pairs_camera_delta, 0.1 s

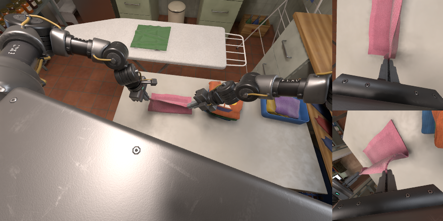R 122 -23 722, -61 23 76, 70 61 38, 3. L -101 -65 740, 24 35 91, -21 93 -30, 3. Base. Camera 1531, 0 -44 -90

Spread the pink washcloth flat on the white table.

R: position x=-5 y=+41 z=+14 rotation rx=+2.5 ry=-0.4 rz=-4.3 grip=-3 | L: position x=-7 y=+42 z=+13 rotation rx=+2.0 ry=+0.0 rz=+0.0 grip=-2 | base forward=+0 left=+0 turn_left=+0.0
